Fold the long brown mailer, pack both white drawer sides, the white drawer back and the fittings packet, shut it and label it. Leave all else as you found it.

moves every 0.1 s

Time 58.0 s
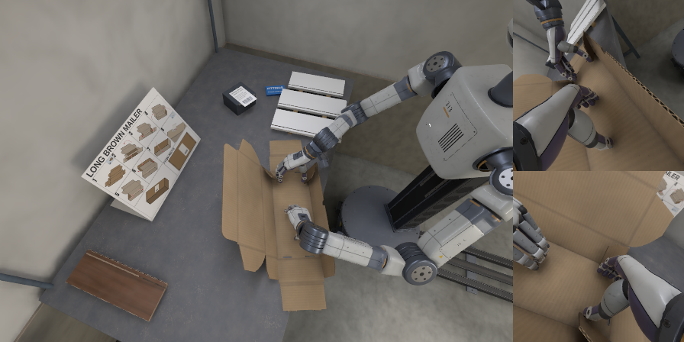C560 R537739381499597474400500501076t515501624i521592625m504592625r488593621l473590609e610723454 L538741333481598501499500400081t513501624i520401625m504408625r488405622l473406607e620710293

R485506497500495500500i500502500e491492503
R486508498e491492505
R492509500500498500500i500502500
R498510501i500502500 L499511499
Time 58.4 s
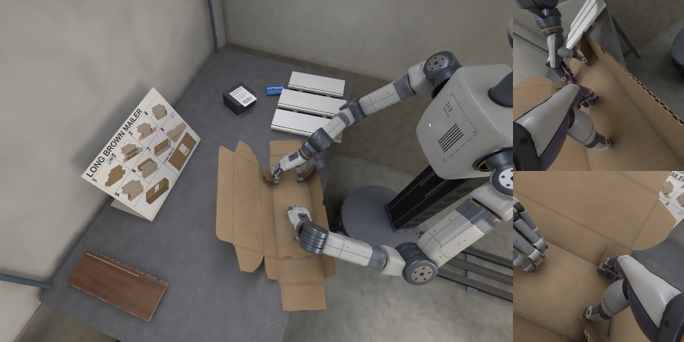C560 R534740380500597474400499496076t515501624i521592625m504592625r488592621l473590609e607720455 L538741333481598501499500400081t513501624i520401625m504408625r488405622l473406607e620710293

R499513501 L498505500
R499514501i500502501 L497499500
Rr499501501 L496493499t502491500i501506501m500501500r500504500l499502501
Rm499502501 L496489492502491498500t501484500i500509501m500504500r500505500l499503501
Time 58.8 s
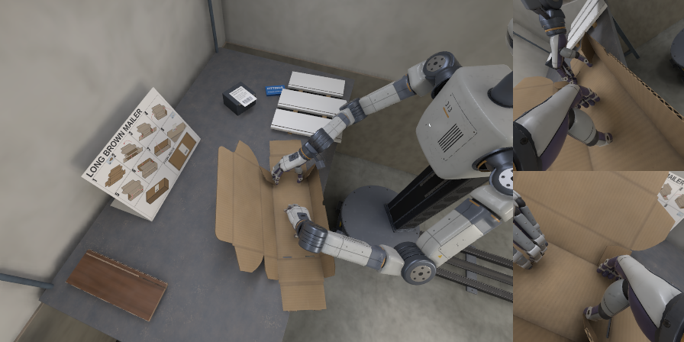C560 R533740380498597474400497496076t515501624i521592626m505591624r488592621l473590609e608721456 L538739333483598500500500400069t515492625i521407626m504409625r488407622l472407608e619709293

Rt501501500m499503501 L497487483505480495500t501473497i500515501m500509500r500504500
Ri500502499r499502502 L499490476506474494500t500506499i500497499m500501500l500501500
Rm499503502r498503502 L498492474506473494500i500497498
Rm499504502 L498497474506473494500t499515500i500500498m500501500r500505500l500502501
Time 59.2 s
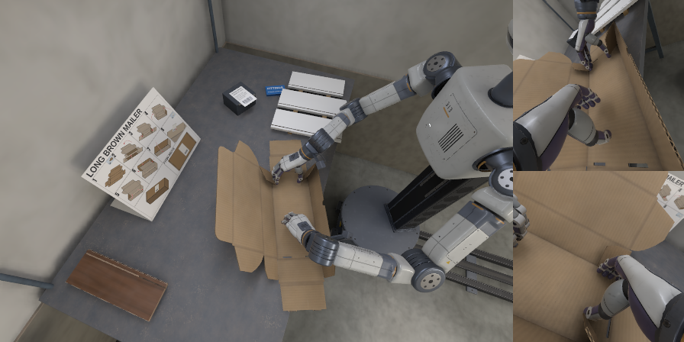C560 R533740380497597475400496496075t515501624i521592626m504591625r488592622l473590609e608721456 L538734323490599504536507407065t515491625i521410626m504411625r488410622l472409608e624710288

Ri500502499r498503501 L498499480505479495500t500508500i500501499m500499500r500501500l500499500
L498502490502490497500r500499500
Rm499504500 Lt500503500l500499500
Rr498504500
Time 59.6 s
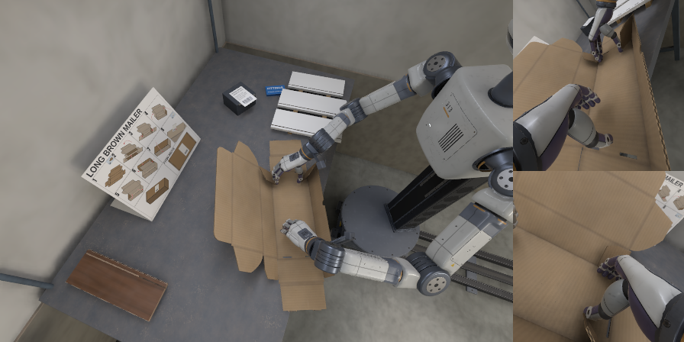C560 R534740380497597475400496496075t515502624i521592625m504592625r488592622l473590609e608721456 L538734320493600505549508413069t515495624i521411625m504411625r488410622l472408608e627711285

hold
R498502500500500500500
hold
Rt500499501
Rm500500499r501498499
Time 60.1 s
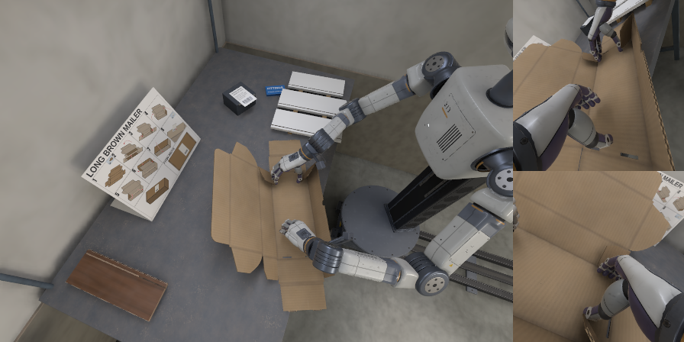C560 R533740380497597475400495496077t515501624i521592625m503594626r486595622l473590609e608721456 L538734320493600505549508413069t515496624i521411625m504411625r488410622l472408608e627711285

R500502500
Rt500498500i500501500m500501500
R500504500500500499500t500504500i500497500m501499500 L500501499501498500500
R503509500499500497500t500511500i500493500m501497500 L501500495501494499500
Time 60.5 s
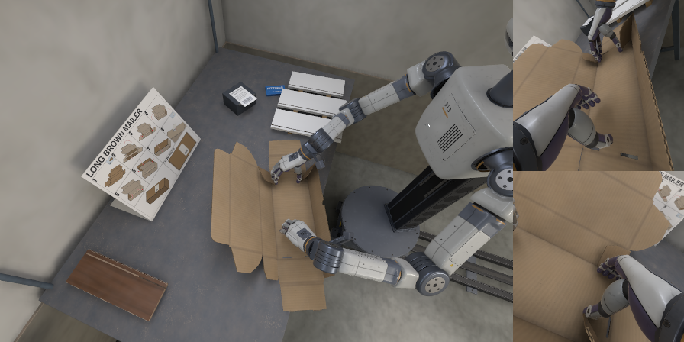C560 R533740380498597475400497496077t515501625i521592625m504594625r487593621l473591609e608721456 L538734320493600506549508414069t515496624i521411625m504411625r488410622l472408608e627711285

R504513500499501495500t500517500i500490501m500495500 L502499490502489498500
Ri500494501 L501500482504482496500
R503513499t500507500i500499501 L499502476506476495500
Rt500497500i500504500 L498503472506473494500
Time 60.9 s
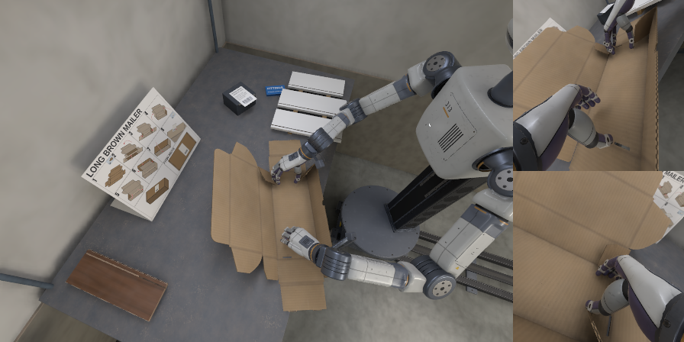C560 R533740380499596474400498497061t516514625i521584626m504595625r488596621l473591609e608721456 L539734313496599509569510428069t515496624i521411625m504411625r488410622l472408608e632713283

Rt500495500i500505500m500496501 L499502472506473494500
Rt500493500 L500502473506473494500
Rt499492500i500503500 L500502473506473494500
Rt499491499i500502499m499497500 L500503473506473494500
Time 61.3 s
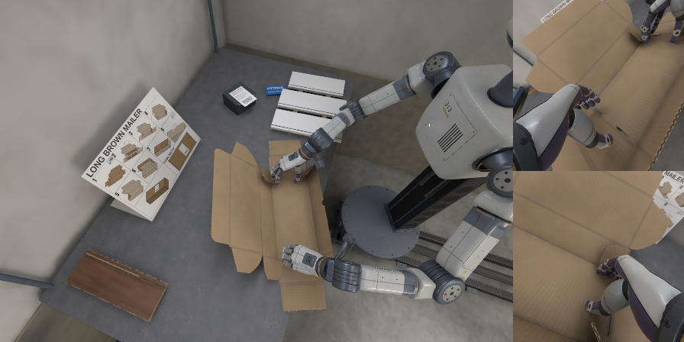C560 R533740380499596474400498497064t516513625i521589626m505594625r488595621l473591609e608721456 L539734302499598517592508461069t515496624i521411625m504411625r488410622l472408608e638714280

Ri500502499 L500502472506473494500
Rt499491499 L500502473505473494500
Rm499498501 L502502469505475494500
R503513500i500501500 L506503461503485496500
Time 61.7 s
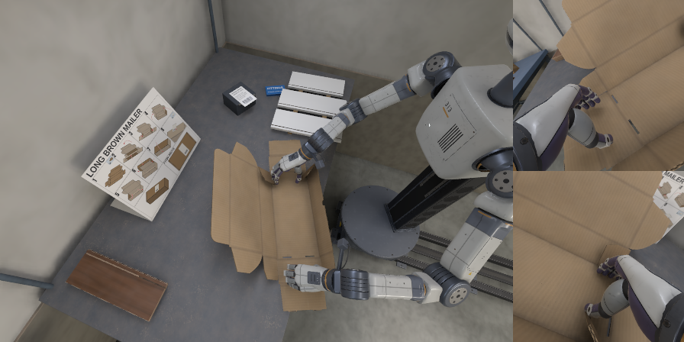C560 R533740380498596474400498497070t515507625i521591625m505594624r488595620l473591608e608721456 L540734290499597525600501499069t515496624i521411625m504411625r488410622l472408608e642715278

L508504458501494498500
Rl500503499 L506503473
L501502490
Rt500496500
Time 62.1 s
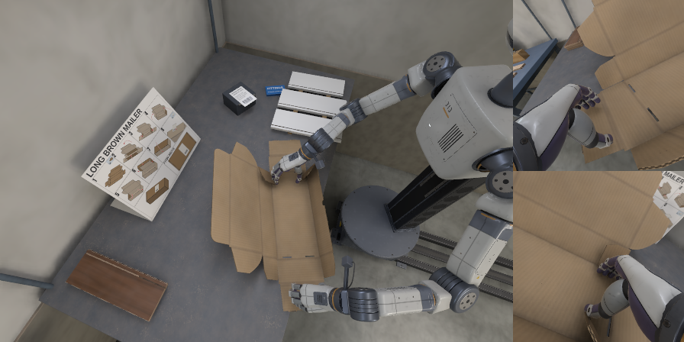C560 R533740380498596474400497497072t515506625i521591625m504595624r488595621l473593608e608721456 L543735279499596526600500504069t515496624i521411625m504411625r488410622l472408608e645713275

hold
hold
L516502501
L533504503
